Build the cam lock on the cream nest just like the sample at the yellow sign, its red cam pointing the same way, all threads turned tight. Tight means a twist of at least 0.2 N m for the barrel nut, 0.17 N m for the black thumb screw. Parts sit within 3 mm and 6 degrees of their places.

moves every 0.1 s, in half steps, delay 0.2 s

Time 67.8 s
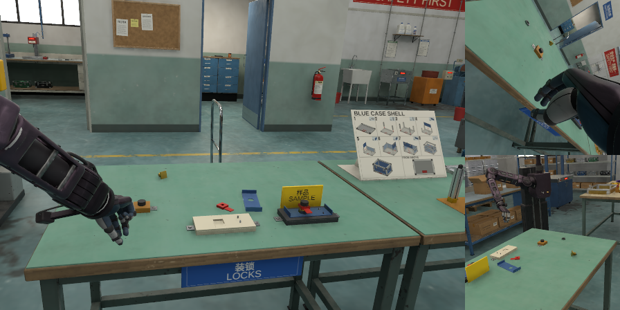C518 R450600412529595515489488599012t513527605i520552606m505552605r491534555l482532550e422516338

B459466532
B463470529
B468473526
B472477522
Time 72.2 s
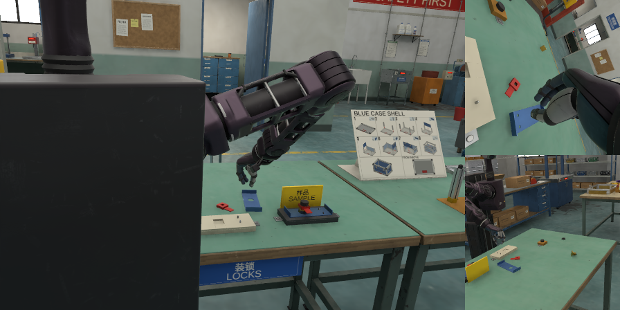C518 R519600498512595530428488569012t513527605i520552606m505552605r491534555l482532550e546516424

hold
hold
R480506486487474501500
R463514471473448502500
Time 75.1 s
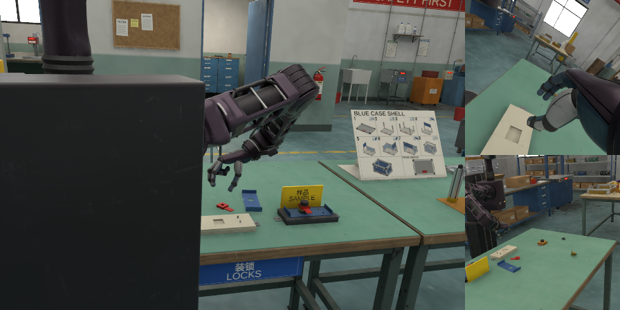C518 R500596481474592471406469488038t513514605i520565606m505565605r491534555l482532550e536524447

hold
R496500498
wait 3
B500502499
B499507495
B498515490
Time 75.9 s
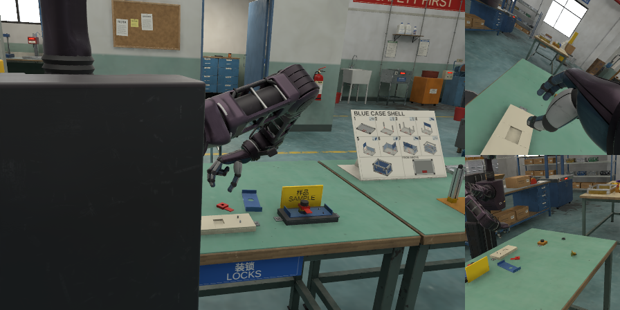C518 R499597481474592471406469488038t513514605i520565606m505565605r491534555l482532550e536524447

B497524485
B496533480
B495541475
B495548470
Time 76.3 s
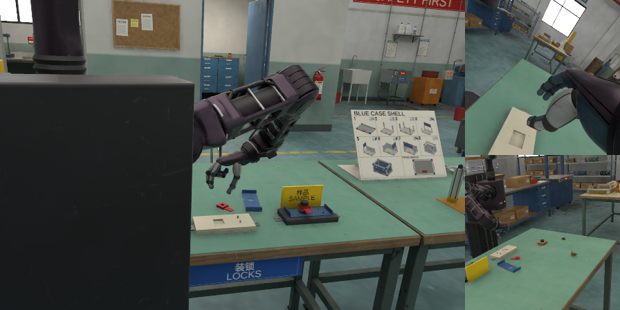C518 R497597476473592472405469491038t513514605i520565606m505565605r491534555l482532550e532524439

B494554466
B494560462
B493565459
B493569457
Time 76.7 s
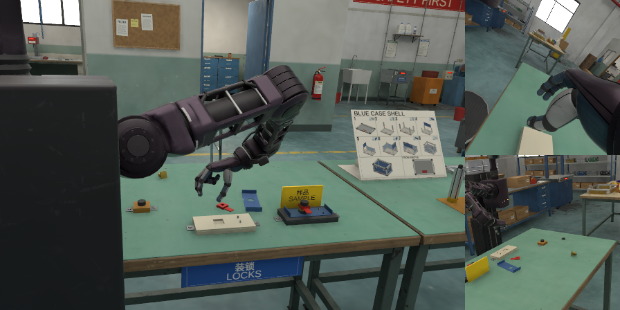C518 R490597460471592475405469499038t513514605i520565606m505565605r491534555l482532550e520524419

B493572455
B493574454
B493575453
B493576453
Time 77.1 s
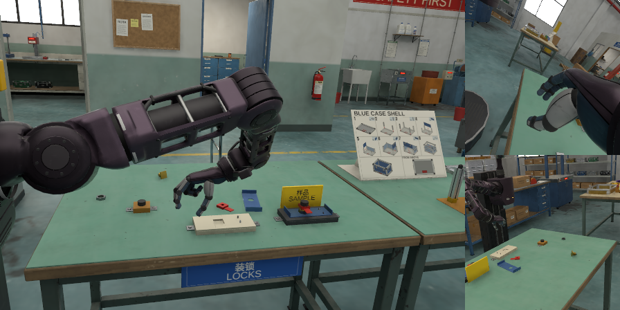C518 R477596438468592479405469511038t513514605i520565606m505565605r491534555l482532550e502524394

B493573454
B493572455
B493570456
B493566459
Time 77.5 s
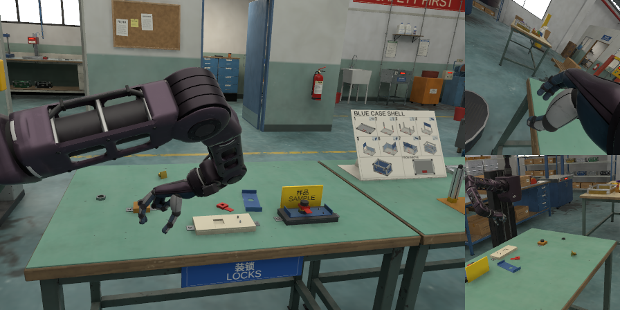C518 R460596418465592483408469523038t513514605i520565606m505565605r491534555l482532550e479524370

B493561462
B494554466
B495549469
B496541474
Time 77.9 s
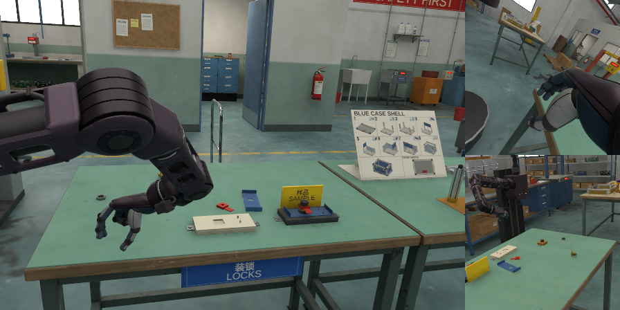C518 R444596402464592487411469533038t513514605i520565606m505565605r491534555l482532550e458524353

B496534478
B497526484
B498518489
B499509495
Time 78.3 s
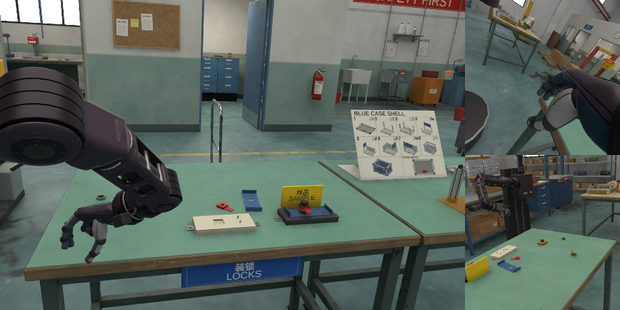C518 R433596393463592490414469540038t513514605i520565606m505565605r491534555l482532550e446524344

B501503497
B506503496
B512507491
B518512486
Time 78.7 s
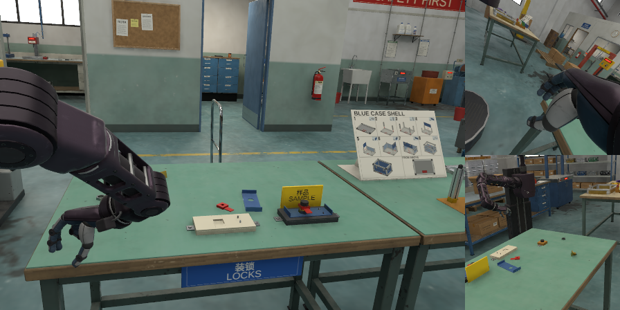C518 R431597391462592490414469541038t513514605i520565606m505565605r491534555l482532550e443524344

B524516482
B529520479
B535523474
B540526470
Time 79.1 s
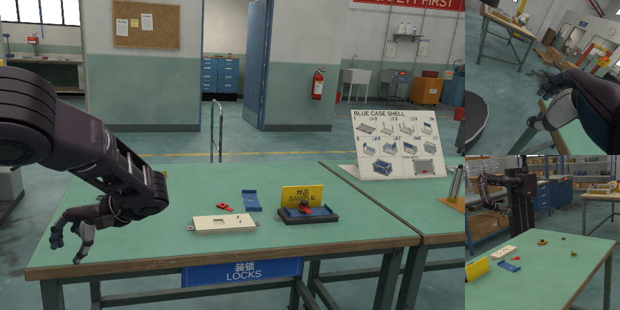C518 R429596395462592492416469545038t513514605i520565606m505565605r491534555l482532550e439524348

B545529467
B549532464
B552533461
B556535458
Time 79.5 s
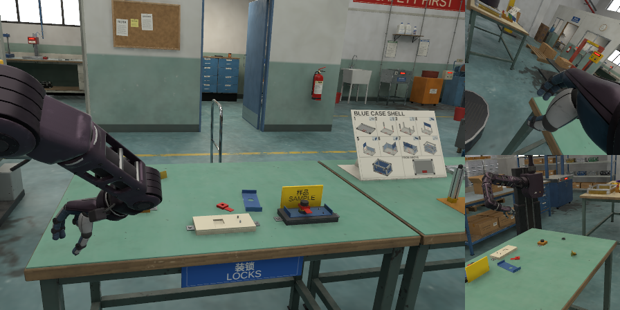C518 R426596406461592496421469553038t513514605i520565606m505565605r491534555l482532550e431524356

B559537456
B562539455
B564540453
B565541453
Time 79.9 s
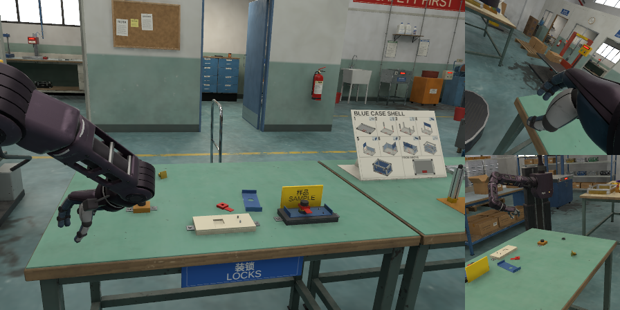C518 R424597416461592500427469561038t513514605i520565606m505565605r491534555l482532550e422524368

B565541452
B565541452
B565541452
B565540452
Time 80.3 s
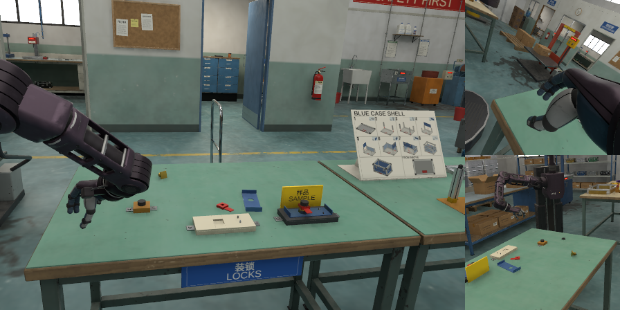C518 R422596431462592505436469570038t513514605i520565606m505565605r491534555l482532550e414524383

B562539454
B560538456
B558537458
B555534460
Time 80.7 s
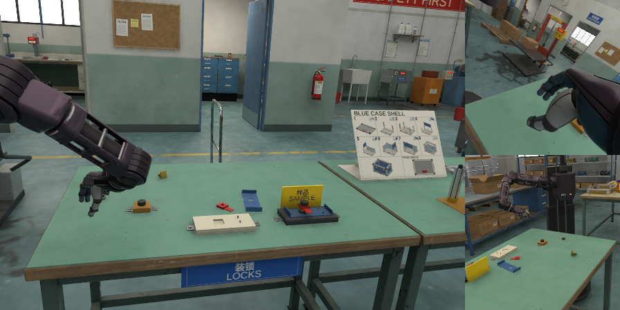C518 R422597445463592510446469578038t513514605i520565606m505565605r491534555l482532550e408524399

B551532462
B546530465
B541527469
B537524472
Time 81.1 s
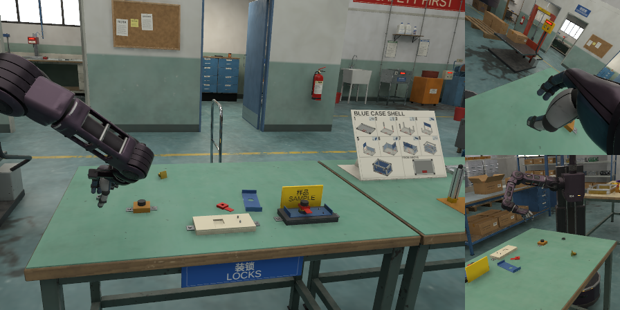C518 R425597458464592515456469585038t513514605i520565606m505565605r491534555l482532550e405524412

B533521476
B527518480
B521514485
B514510489
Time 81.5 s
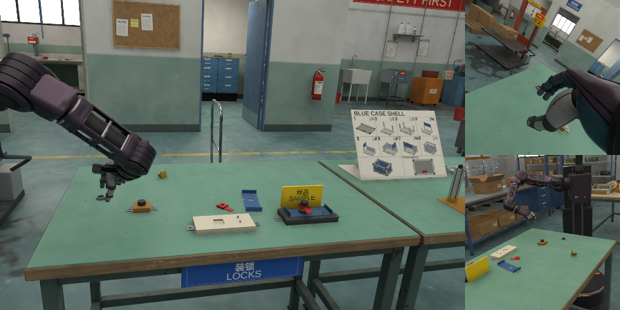C518 R426597464465592517462469587038t513514605i520565606m505565605r491534555l482532550e404524420

B508506493
hold
R497498499
hold
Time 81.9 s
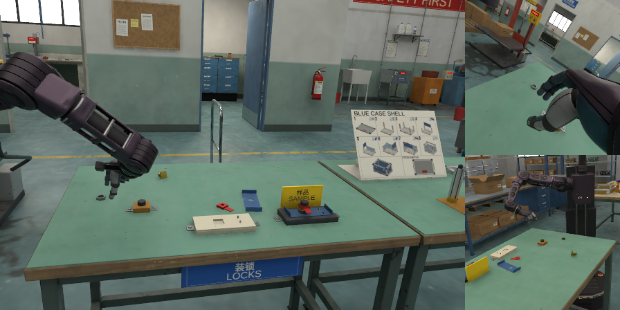C518 R427597467466592518464469588038t513514605i520565606m505565605r491534555l482532550e403524423

hold
hold
hold
R501502502502502499500
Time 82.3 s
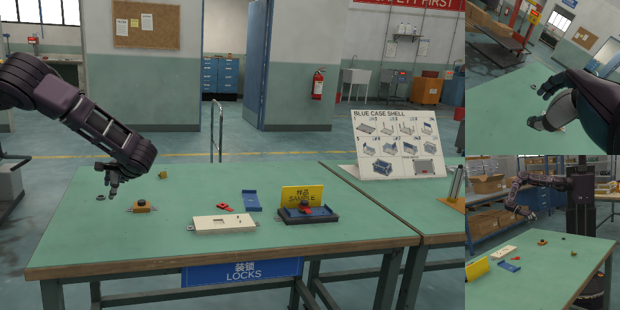C518 R427597467466592518464469588038t513514605i520565606m505565605r491534555l482532550e403524423

R505506504504506495500
R513510506506510491500
R520516509509514488500
R527524514514520484500e489538474
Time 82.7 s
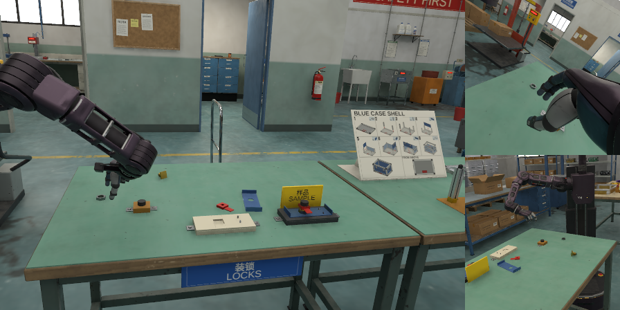C518 R428597467468592521466468588038t513514605i520565606m505565605r491534555l482532550e403525422

R535530519516526481500e486548469
R543534525520530479500e484556470
R549540534520534476500e487564475
R556544545522538475500e491576482
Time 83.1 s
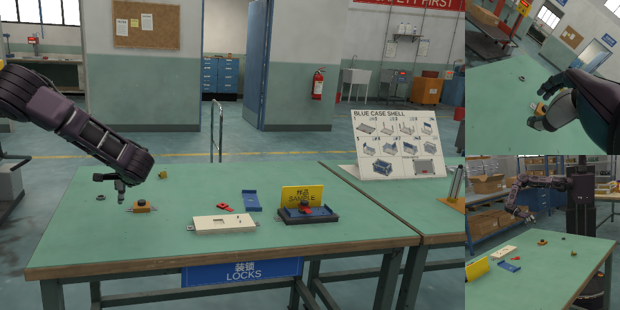C518 R435603471484592535477462589038t513514605i520565606m505565605r491534555l482532550e401533417

R560546559522540475500
R564548574521540478500
R565546591521540480500e504600518
R564542613521540480500e514600538
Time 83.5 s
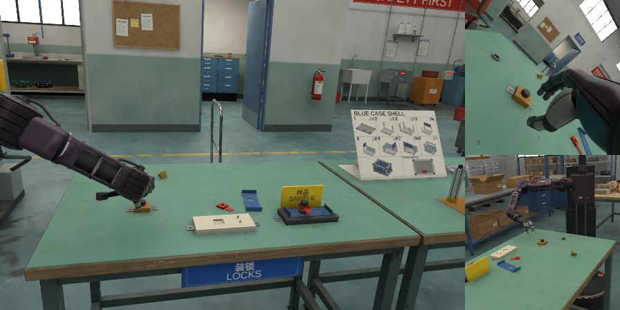C518 R446611480505588548490453588038t513514605i520565606m505565605r491534555l482532550e399549415

R561532638517538482500e522594559
R553522660514534484500e527590579
R546508678509532485500e536578600
R539496682497528480500e541558613
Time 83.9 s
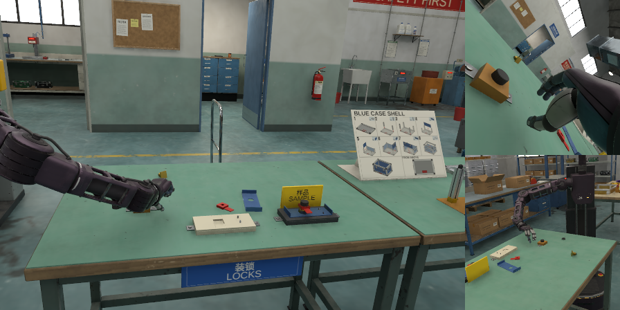C518 R458618503527579555506442581038t513514605i520565606m505565605r491534555l482532550e403568425

R530494667479526478500
R518496641459522476500e540506611
R503498613442516474500e537486606
R486498593432508476500e534472606
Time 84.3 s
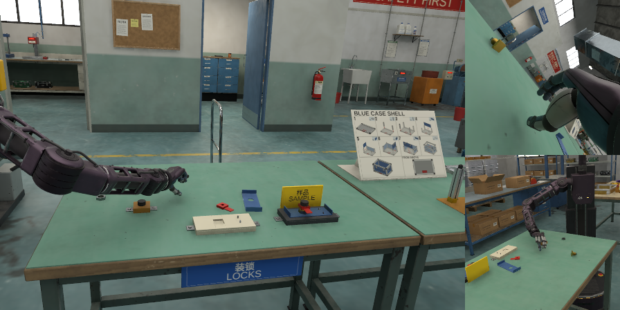C518 R467619539549578540514448584038t513514605i520565606m505565605r491534555l482532550e411575447

R467490595430504485500
R445472613440506494500e522454639
R426450632456514501500e509446656
R415432634469522500500e492440660
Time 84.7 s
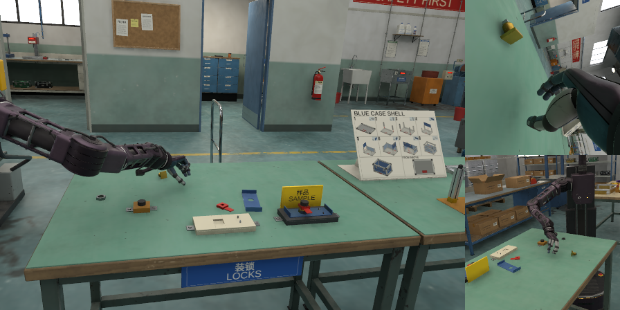C518 R463618554559581507513482598038t513514605i520565606m505565605r491534555l482532550e416569470

R408432617476528499500e476434653
R405456586477530497500e464436637
R414494551480532498500e459444617
R436522518483534496500e459458586
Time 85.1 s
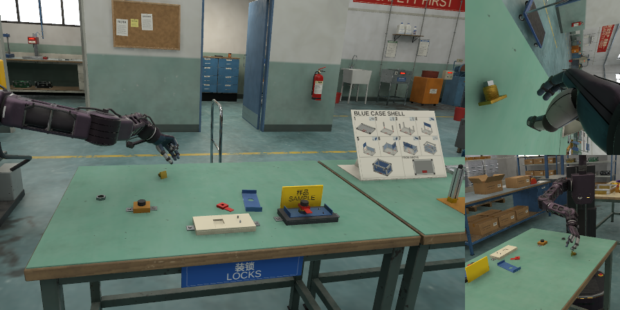C518 R447607577558580482527503596038t513514605i520565606m505565605r491534555l482532550e412557500

R457528498488534491500e461470571
R473518491491532489500e464474560
R484508489495530484500e465472550
R492498491497526483500e466476544
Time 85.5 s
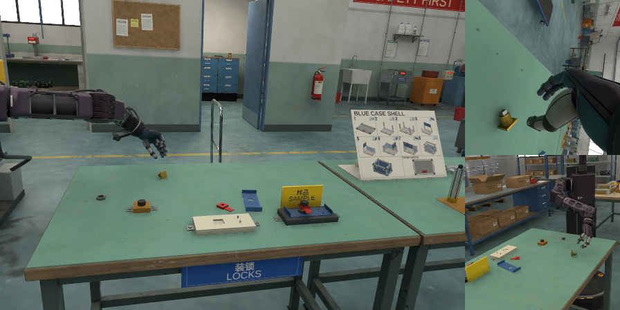C518 R435610580554574461548510587038t513514605i520565606m505565605r491534555l482532550e404550514

R495492491498522482500e471484537
R499488494500518484500e474484530
R500488493501514486500e482490520
R501488494503510489500e488490515
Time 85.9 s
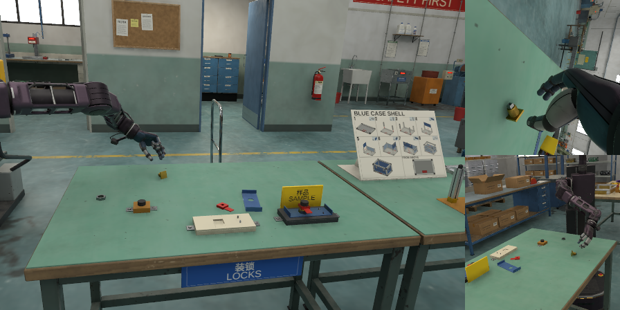C518 R434609578555568451563505578038t513514605i520565606m505565605r491534555l482532550e398546521

R500492496502508492500e490494511
hold
hold
hold
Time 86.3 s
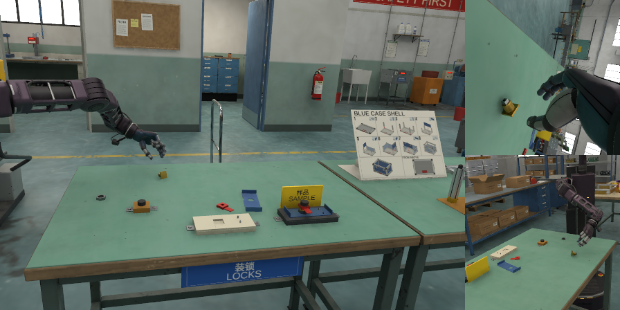C518 R435608577556564448568500573038t513514605i520565606m505565605r491534555l482532550e396544523

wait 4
R496498498
hold
hold
hold
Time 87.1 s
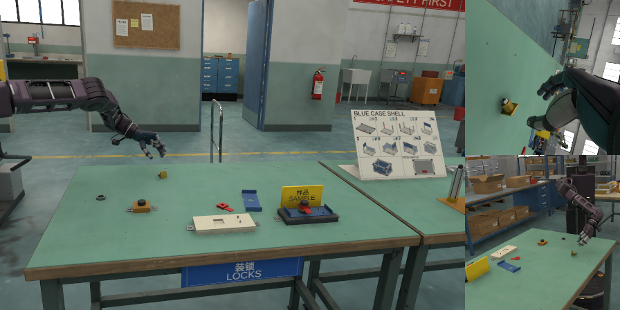C518 R435608576556564448568500573038t513514605i520565606m505565605r491534555l482532550e396544523

R507528493501500502500
R517556485
R521570480501500502500
R518562484
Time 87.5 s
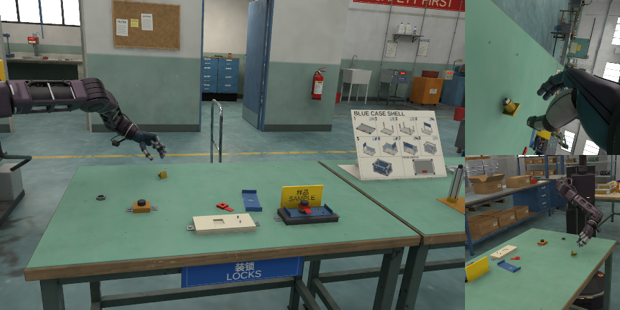C518 R436613575555565448568500573038t513514605i520565606m505565605r491534555l482532550e397548523

R510550489
R505538492
R501522494
hold
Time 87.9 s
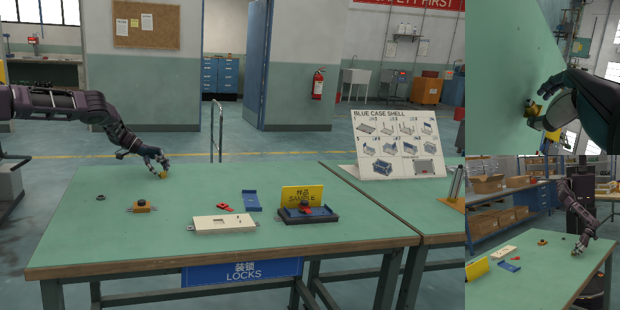C518 R439623573555565448568500573038t513514605i520565606m505565605r491534555l482532550e396555522

R499500498501500502500
hold
hold
Rt500514500i501488500m500488500
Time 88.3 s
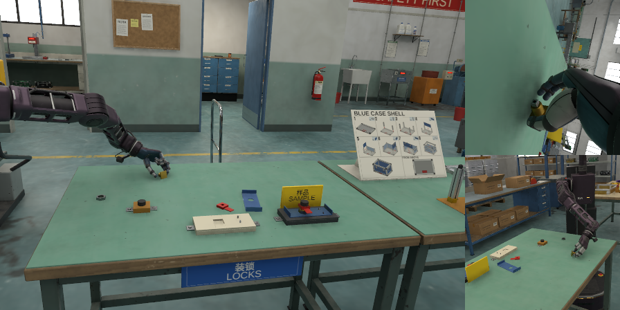C518 R440624572555566448568500573038t513514605i519565606m505565605r491534555l482532550e397556522

hold
R497500499t500513500i501487500m500487500
Rt500506499m500494499
Rt500504499i500497499m500498499
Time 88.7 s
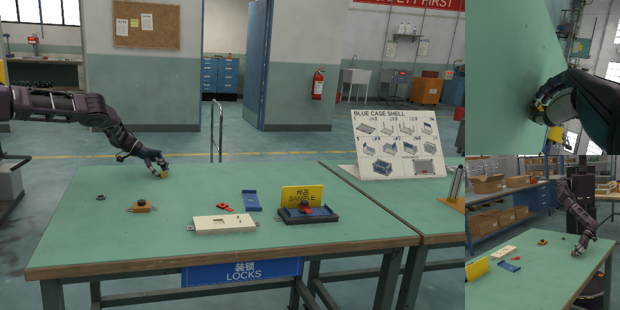C518 R440624573555566448568500573015t513526605i520555606m505553606r491534555l482532550e397556522

Rt501511496i499494498m500497498r500500499l501501499
Rt502518493i498491496m500494496r500500497l501500498
Rm500493497
Rt502517494i499489497m500492497l501500498
